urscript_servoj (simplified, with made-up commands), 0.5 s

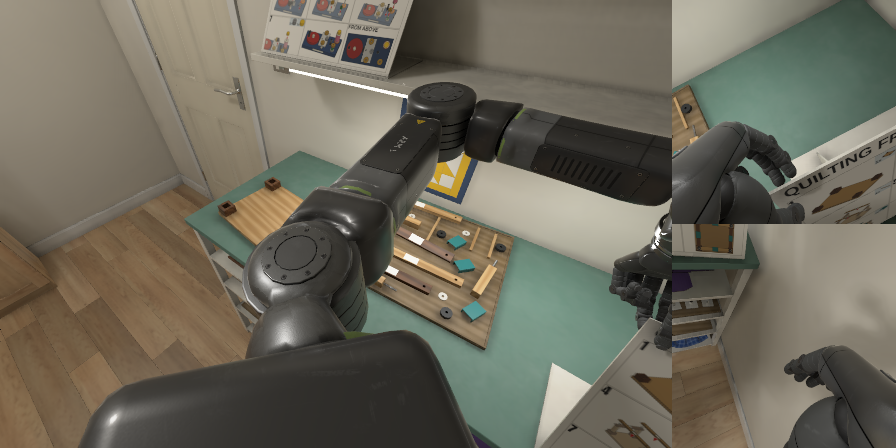R joints 119 101 -112 137 -105 83 -133, 278 -377 203, -25 5 -97, 95 -16 -26, 96, tips 15 -12 123, 21 106 124, 4 106 125, -13 107 122, -28 104 102. L joints 99 49 -92 106 84 -80 106, 475 160 253, -14 -50 -85, -71 -55 44, 23, tips 15 -28 124, 24 -66 125, 6 -66 125, -10 -40 66, -21 -39 59. Torso joints 365. Base. Head 79 44. Camera 8 80 621, 13 71 -69, 98 -19 0
right: servoj([2.0709, 1.7680, -1.9574, 2.3965, -1.8389, 1.4412, -2.3254])
right: rq_move(0)
right: set_thumb([0.015, -0.012, 0.123])
right: set_index([0.021, 0.106, 0.124])
right: set_middle([0.004, 0.106, 0.125])
right: set_ring([-0.013, 0.107, 0.122])
right: set_little([-0.028, 0.104, 0.102])
left: servoj([1.7351, 0.8487, -1.6033, 1.8546, 1.4641, -1.3945, 1.8480])
left: rq_move(193)
left: set_thumb([0.015, -0.028, 0.124])
left: set_index([0.024, -0.066, 0.125])
left: set_middle([0.006, -0.066, 0.125])
left: set_ring([-0.010, -0.040, 0.066])
left: set_little([-0.021, -0.039, 0.059])
set_torso([0.365])
set_base([0.000, 0.000, 0.0000])
set_head([1.3786, 0.7641])

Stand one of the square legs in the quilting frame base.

left: servoj([1.7354, 0.8491, -1.6034, 1.8557, 1.4632, -1.3941, 1.8476])
left: rq_move(229)
left: set_thumb([0.015, -0.036, 0.124])
left: set_index([0.024, -0.058, 0.126])
left: set_middle([0.007, -0.057, 0.125])
left: set_ring([-0.010, -0.040, 0.067])
left: set_little([-0.021, -0.039, 0.060])
set_base([0.000, 0.000, -0.0002])
